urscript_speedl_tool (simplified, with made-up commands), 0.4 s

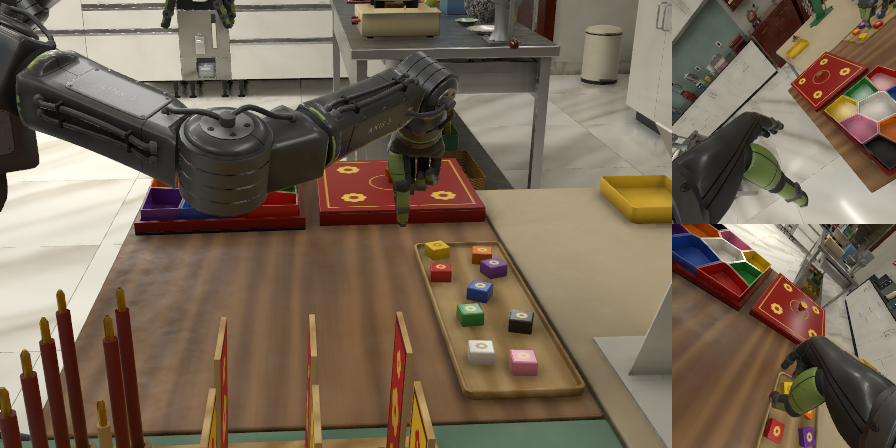R 88 412 1091, -2 100 -3, 2 3 100, 24, tips 15 19 124, 15 74 125, 7 43 75, -10 40 66, -21 39 60. L -264 220 1589, 0 100 0, -100 0 4, 96, tips 15 12 123, 21 -106 124, 4 -106 125, -13 -107 122, -28 -104 102. Base. Camera 495, 0 37 93, 100 1 0

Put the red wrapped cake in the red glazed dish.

right: speedl(in_tool([-0.123, -0.120, 0.061, -0.05, -0.01, 0.01]), a=5)
right: rq_move(190)
right: set_thumb([0.000, 0.000, 0.000])
right: set_index([0.000, 0.000, 0.000])
right: set_middle([0.000, 0.000, 0.000])
right: set_ring([0.000, 0.000, 0.000])
right: set_little([0.000, 0.000, 0.000])
left: speedl(in_tool([0.001, 0.000, 0.000, 0.00, 0.00, 0.00]), a=5)
left: rq_move(0)
left: set_thumb([0.000, 0.000, 0.000])
left: set_index([0.000, 0.000, 0.000])
left: set_middle([0.000, 0.000, 0.000])
left: set_ring([0.000, 0.000, 0.000])
left: set_little([0.000, 0.000, 0.000])
set_base([0.000, 0.000, 0.000])
